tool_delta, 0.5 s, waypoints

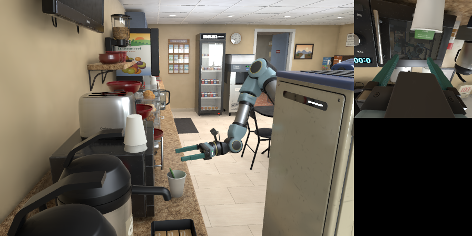R 16 418 997, -96 8 -26, 26 0 -97, 80. Camera 1502, 0 25 97, 100 0 0

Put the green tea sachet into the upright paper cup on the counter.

R491487486501512500500
